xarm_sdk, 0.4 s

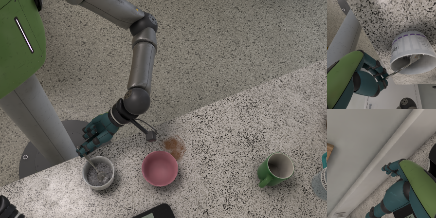R 587 -198 303, 73 66 -15, 56 -72 -42, 96, tips 15 -12 123, 21 106 124, 4 106 125, -13 107 122, -28 104 102. L 348 -21 78, -16 -98 -9, 35 -14 93, 0, tips 14 -39 123, 24 -52 125, 5 -51 125, -10 -43 56, -22 -42 51. Camera 678 -141 954, -24 38 -89, 77 63 6
right.set_servo_cartesian([587.0, -198.1, 302.9, -110.1, -63.6, -29.8])
right.set_gripper_position(850)
right.move_thumb(14.9, -12.0, 123.1)
right.move_index(21.1, 105.6, 124.2)
right.move_middle(3.9, 106.3, 125.3)
right.move_ring(-12.6, 106.7, 121.6)
right.move_little(-28.1, 104.4, 102.2)
left.set_servo_cartesian([348.1, -21.4, 77.5, 95.3, 21.2, -7.5])
left.set_gripper_position(0)
left.move_thumb(14.4, -39.4, 123.4)
left.move_index(23.6, -51.6, 125.0)
left.move_middle(5.3, -50.9, 124.8)
left.move_ring(-9.9, -43.1, 55.6)
left.move_little(-21.7, -41.6, 50.9)

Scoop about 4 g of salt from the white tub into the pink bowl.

right.set_servo_cartesian([587.0, -198.3, 302.7, -110.2, -63.6, -29.7])
left.set_servo_cartesian([337.7, -14.0, 71.8, 95.0, 7.0, -11.5])
left.move_thumb(13.1, -51.3, 118.8)
left.move_index(21.9, -46.3, 122.8)
left.move_middle(5.2, -45.0, 121.7)
left.move_ring(-10.1, -43.4, 55.5)
left.move_little(-21.3, -41.5, 50.9)
